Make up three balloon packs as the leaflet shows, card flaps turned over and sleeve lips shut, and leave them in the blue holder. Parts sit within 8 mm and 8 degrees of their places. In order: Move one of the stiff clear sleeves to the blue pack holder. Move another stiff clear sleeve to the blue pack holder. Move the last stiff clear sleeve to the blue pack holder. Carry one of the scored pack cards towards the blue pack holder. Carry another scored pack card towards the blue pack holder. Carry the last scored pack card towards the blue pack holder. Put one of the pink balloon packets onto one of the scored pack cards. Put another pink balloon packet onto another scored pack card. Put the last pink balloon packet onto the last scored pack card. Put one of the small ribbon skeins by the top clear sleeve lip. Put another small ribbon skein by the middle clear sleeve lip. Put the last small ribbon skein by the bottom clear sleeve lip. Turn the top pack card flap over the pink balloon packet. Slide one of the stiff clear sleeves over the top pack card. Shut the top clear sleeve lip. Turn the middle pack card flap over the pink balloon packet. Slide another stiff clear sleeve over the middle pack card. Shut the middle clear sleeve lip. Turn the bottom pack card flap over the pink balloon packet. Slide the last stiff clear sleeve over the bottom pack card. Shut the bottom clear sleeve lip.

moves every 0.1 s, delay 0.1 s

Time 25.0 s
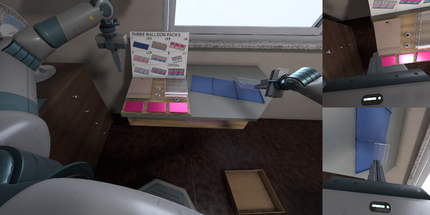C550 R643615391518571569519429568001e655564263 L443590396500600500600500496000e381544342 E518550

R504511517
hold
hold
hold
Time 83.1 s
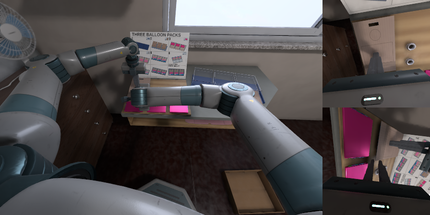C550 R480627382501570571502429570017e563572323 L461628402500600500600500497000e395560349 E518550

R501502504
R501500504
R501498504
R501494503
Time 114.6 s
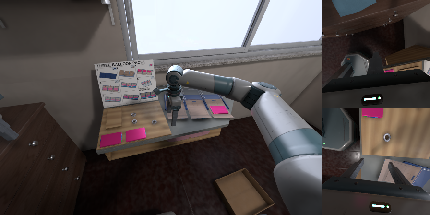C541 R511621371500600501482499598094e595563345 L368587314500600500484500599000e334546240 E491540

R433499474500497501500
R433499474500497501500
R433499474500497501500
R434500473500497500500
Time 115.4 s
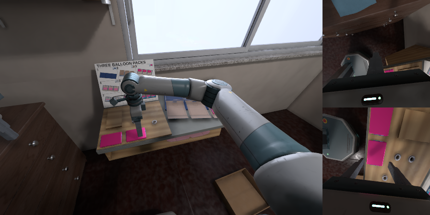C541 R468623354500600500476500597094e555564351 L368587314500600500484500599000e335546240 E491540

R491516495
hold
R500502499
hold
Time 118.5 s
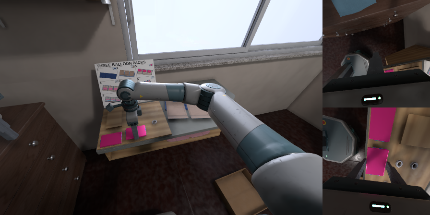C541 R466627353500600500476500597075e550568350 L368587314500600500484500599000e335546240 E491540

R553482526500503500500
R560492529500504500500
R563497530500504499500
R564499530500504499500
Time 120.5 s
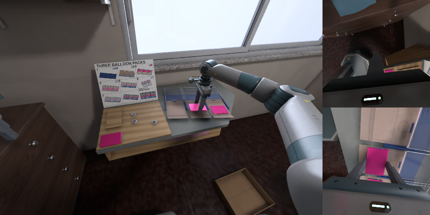C541 R563628403500600499497501600075e614563335 L368586314500600500484500599000e334546240 E491540

hold
hold
hold
hold
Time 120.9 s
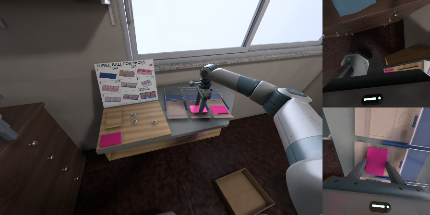C541 R564632404500600500497500600075e614565335 L368586314500600500484500599000e334546240 E491540

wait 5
R500500499
hold
hold
R500503498504499501500
R500506497507499501500
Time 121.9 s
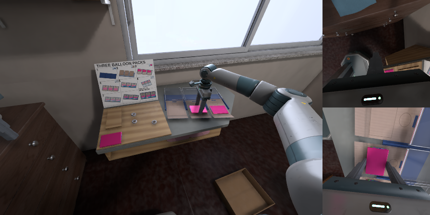C541 R564632404500600500497500600075e614565335 L368586314500600500484500599000e334546240 E491540

R500507497507499501500
hold
R501502499
R500500500500500500510
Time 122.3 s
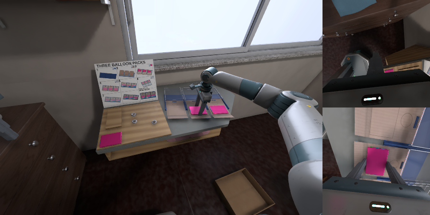C541 R563634404499600507496493600075e617566333 L368586314500600500484500599000e334546240 E491540

R500500499500500500505
R500499499
hold
hold
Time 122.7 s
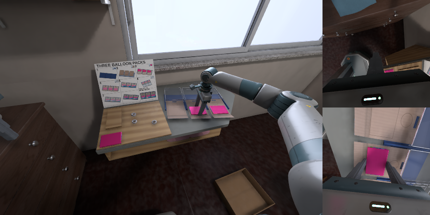C541 R563634404500600507496493600075e617566333 L368586314500600500484500599000e334546240 E491540

hold
R501497499
R501487499
R498475498
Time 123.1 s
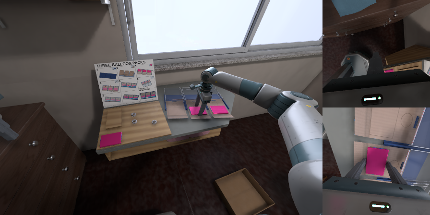C541 R564634404500600507496493600080e617566333 L368586314500600500484500599000e334546240 E491540

R488465494
R474463488500499500500
R458472481500498500500
R446485476499497500514
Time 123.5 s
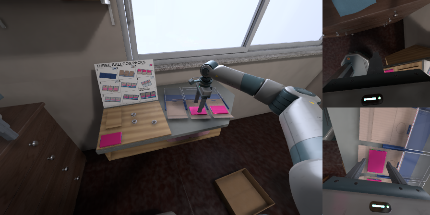C541 R556623401499600507495493600080e616562334 L368586314500600500484500599000e334546240 E491540

R440495472499497500500e473499516
R438498471498497500500e469501517
R438499471499497500500e467501517
R438499471499497500500e462503518
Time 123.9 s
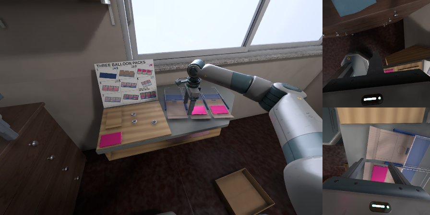C541 R539621393500600506492494600094e609561338 L368586314500600500484500599000e334546240 E491540

R438500471499497500500e459502518
R438499471499497500500
R439499471498497500500
R438499470
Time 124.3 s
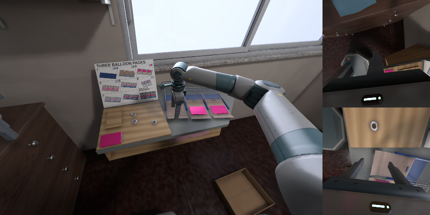C541 R518621383500600505489495599094e597562344 L368586314500600500484500599000e334546240 E491540

R438499471499497501500
R438500471499497501500
R438499471499497501500
R438499471499497500500
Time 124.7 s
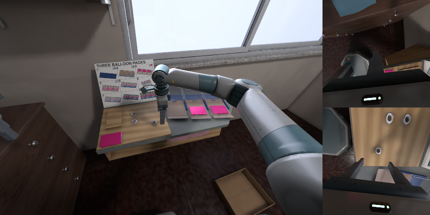C541 R494621373500600503485497599094e576563349 L368586314500600500484500599000e334546240 E491540

R438499471499497500500
R438499471499497500500
R439499471499497500500
R439499471499497501500
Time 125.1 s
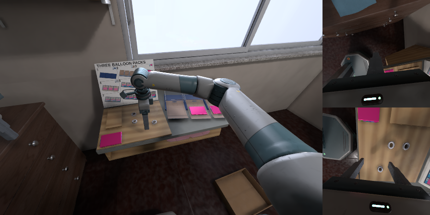C541 R476621364500600502482498598094e562563351 L368586314500600500484500599000e335546240 E491540

R439499471499497501500
R438499471500497501500
R438499470500497500500
R438500471500497500500
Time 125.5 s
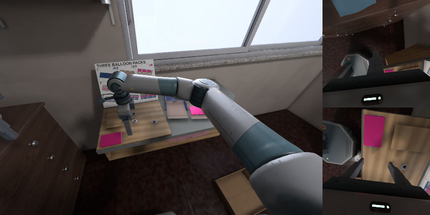C541 R455622355500600501479499598094e542563350 L368586314500600500484500599000e335546240 E491540

R442504472499497501500
R449509476
R465516483500498501500
R480519490
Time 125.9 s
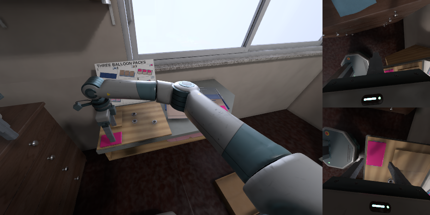C541 R436624346500600500476500597094e523562345 L368586314500600500484500599000e335546241 E491540

R492515495
R498508498
hold
hold
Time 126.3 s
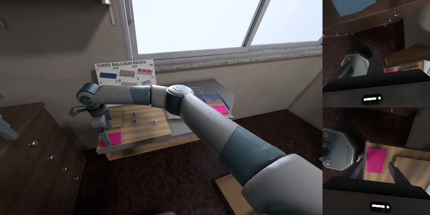C541 R432628345500600500475500597094e517565342 L368586314500600500484500599000e335546241 E491540

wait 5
R502499499
hold
hold
hold
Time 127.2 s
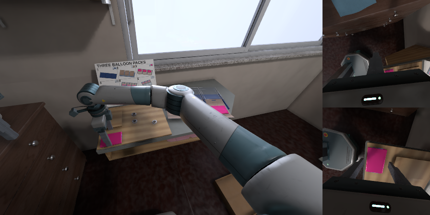C541 R432628345500600500475500597094e518565342 L368586314500600500484500599000e335546241 E491540

R502504499
R502510498
R502513498500501500500
R502512498
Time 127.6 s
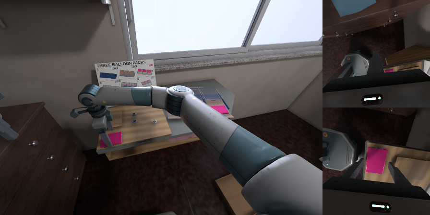C541 R433631345500600500475500597094e518566342 L368586314500600500484500599000e335546241 E491540

R502507498
hold
R501500499
hold
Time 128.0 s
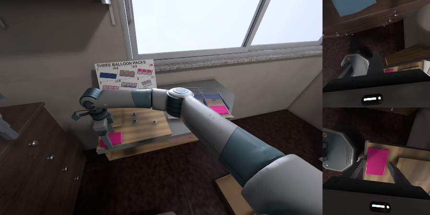C541 R433633344500600500476500597094e518568342 L368586314500600500484500599000e335546241 E491540

R501499499500500500476
R501499499
hold
hold
R501492500
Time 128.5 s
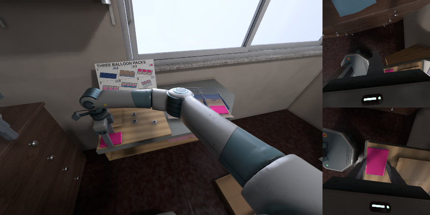C541 R433633344500600500476500597075e518568342 L368586314500600500484500599000e335546241 E491540

R502481500500500500493
R510470505500501500504
R523465513
R538470522500502500500
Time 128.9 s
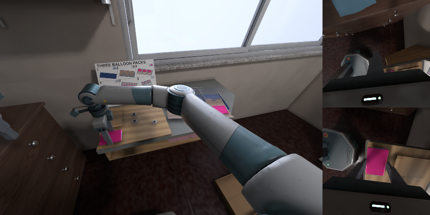C541 R436626346500600500477500597075e521564344 L368586314500600500484500599000e335546241 E491540

R550481530499503500500
R557492534499504500500
R560497535499504500500e553504512
R560499535500504500500
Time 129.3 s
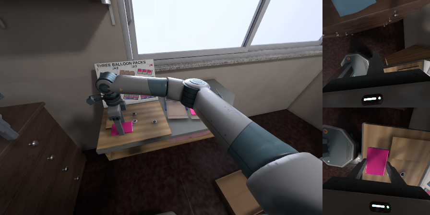C541 R450621355500600500480500598075e533561348 L368586314500600500484500599000e335546241 E491540

R560499536500504499500
R560499536500504499500
R561499536500504499500
R561499536500504500500
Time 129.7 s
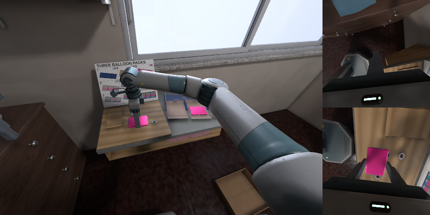C541 R470621367500600499484501599075e551562351 L368587314500600500484500599000e335546240 E491540

R561499536500504500500
R560499536500504500500
R560500536501504500500
R560499536501504500500
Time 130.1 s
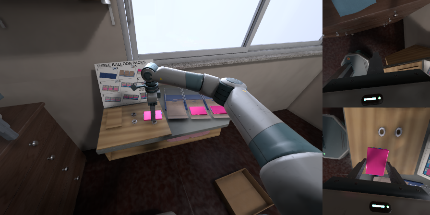C541 R492622381500600499489501599075e571562350 L368587314500600500484500599000e334546240 E491540

R560499536501504500500
R560499536500504499500
R560499536500504499500
R556505534
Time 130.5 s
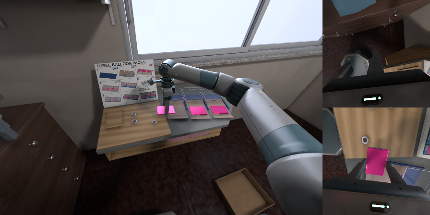C541 R509622392500600499493501600075e581561349 L368586314500600500484500599000e334546240 E491540

R550514531501503500500
R538523524
R524527515501502500500
R511523507
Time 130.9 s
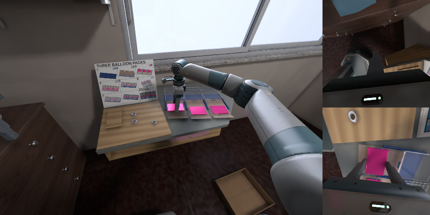C541 R525627402500600500496500600075e589562347 L368586314500600500484500599000e334546240 E491540

R504514502
hold
hold
hold
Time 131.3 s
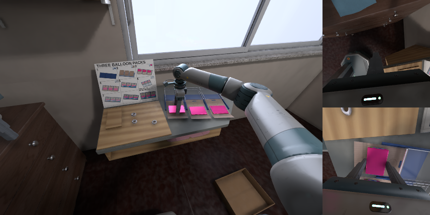C541 R526632404500600500497500600075e590565346 L368587314500600500484500599000e334546240 E491540

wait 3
R501503497501500500500
R501506496502499500500
R501507496
R501505498
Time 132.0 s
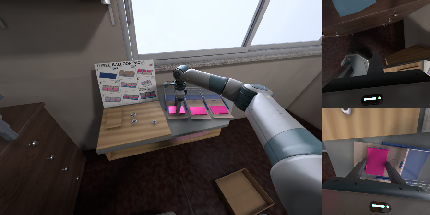C541 R526633403500600502496498600075e591566345 L368587314500600500484500599000e334546240 E491540

hold
R501500500500500500510
R501499499500500500505
R501497499
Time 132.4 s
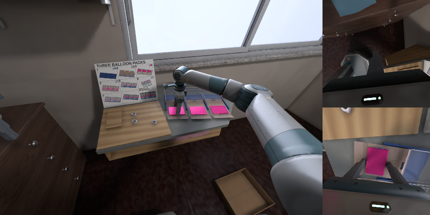C541 R526634403500600502496498600085e591567345 L368587314500600500484500599000e334546240 E491540

R501487499
R499474499500501501500
R491464496500506501500
R482463491500511500466
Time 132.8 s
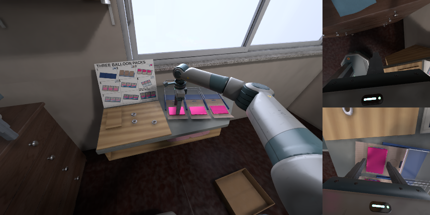C541 R526628402500600502498498600080e591564346 L368587314500600500484500599000e334546240 E491540

R471473487500517500500
R464486484500521500500
R460496483500524500500
R459499483500524500500
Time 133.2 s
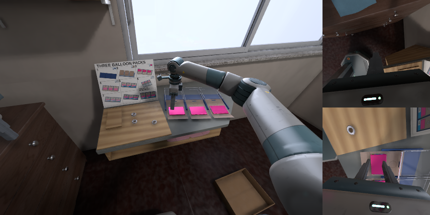C541 R516621399500600502517498599046e586561347 L368587314500600500484500599000e334546240 E491540

R459499483499524500500
R459499483499524501500
R459500483500525501500
R460500483500525501500
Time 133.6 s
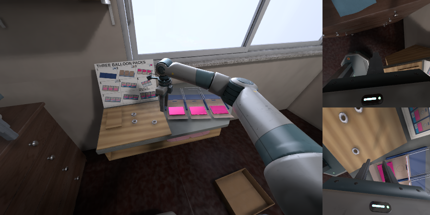C541 R501621393500600501547499588046e574562350 L368587314500600500484500599000e334546240 E491540

R460500482500524501500
R459500482500524501500
R459500482500524500500
R459499483500524500500
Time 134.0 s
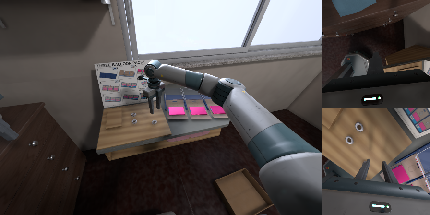C541 R487622387500600501570499572046e564563351 L368587314500600500484500599000e334546240 E491540

R459499483500524500500
R459499483500525501500
R459500482500525501500
R460500483500524501500
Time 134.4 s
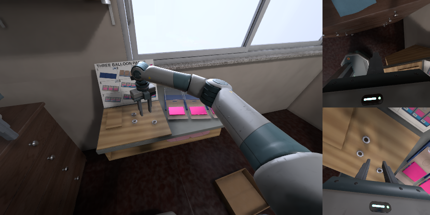C541 R474622382500600500585499552046e555563351 L368587314500600500484500599000e335546240 E491540

R461503483500523501500
R464507485500521501500
R474515489500516501500
R485519493
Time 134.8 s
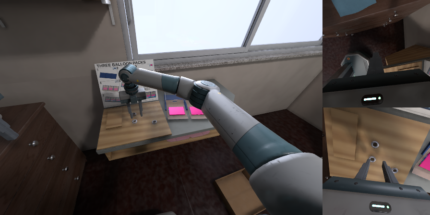C541 R461623377500600500596500528046e543565350 L368587314500600500484500599000e335546240 E491540

R495516497500504500500
hold
hold
hold
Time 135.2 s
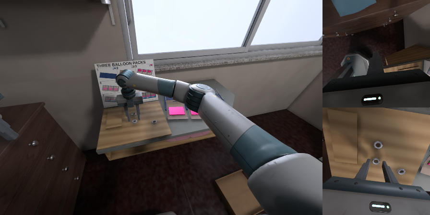C541 R459628376500600500597500522046e539568348 L368587314500600500484500599000e335546240 E491540

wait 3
R501505499
R501510499
R501514499
R500512499
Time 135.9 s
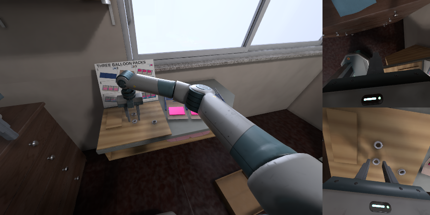C541 R459631376500600500597500522046e539569348 L368587314500600500484500599000e335546240 E491540

R500508499
hold
hold
hold
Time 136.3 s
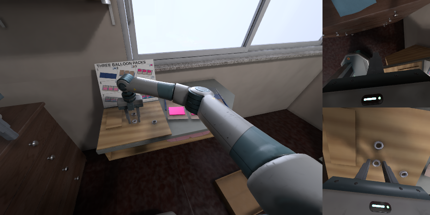C541 R458634376500600500597500522046e539570348 L368587314500600500484500599000e335546240 E491540

R501499499500500500481
hold
hold
hold
R502492499
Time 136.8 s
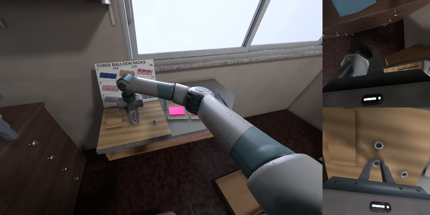C541 R458634376500600500597500522033e539570348 L368587314500600500484500599000e335546240 E491540

R502480499500500501492
R511469502
R526465507500501500500
R544471513
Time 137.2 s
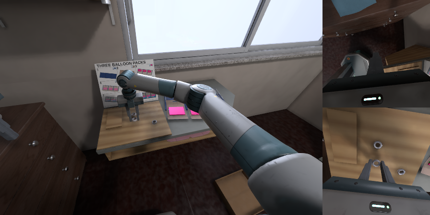C541 R460627376499600500597501523033e540568349 L368587314500600500484500599000e335546240 E491540

R558482518500502500500
R566491520499503500500
R569496521
R569499521500503500500
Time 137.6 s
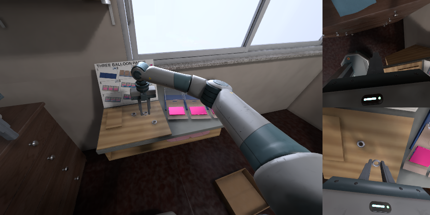C541 R481621383499600500598501520033e560564351 L368586314500600500484500599000e334546240 E491540

R569499520
R570499520500503500500
R570499521
R570499521500503499500
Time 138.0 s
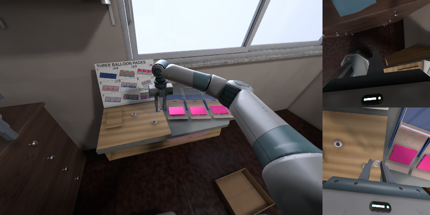C541 R504621391499600500599501517033e579564349 L368587314500600500484500599000e334546240 E491540

R569499521500503499500
R569499521500503499500
R570498521500503500500
R570499521500503500500
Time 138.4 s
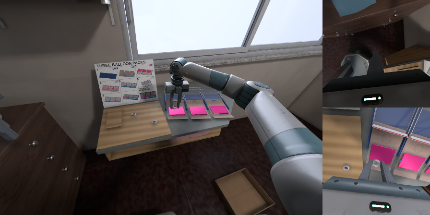C541 R524621397500600500599500514033e590564346 L368587314500600500484500599000e334546240 E491540

R570499521
R569499521500502499500
R570499521500503499500
R570499521
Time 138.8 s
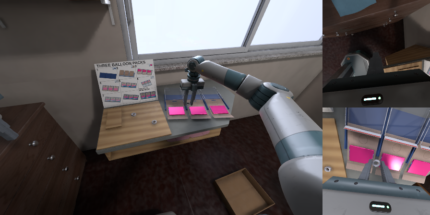C541 R547621405499600499599501511033e602563342 L368586314500600500484500599000e334546240 E491540

R570499521501503500500
R569498521501503500500
R569498521501503500500
R569498521
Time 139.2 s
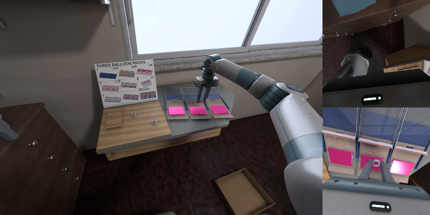C541 R573621413499600499600501508033e611561337 L368586314500600500484500599000e334546240 E491540

R569499521501503499500
R564505521
R556516519501502499500
R540526516
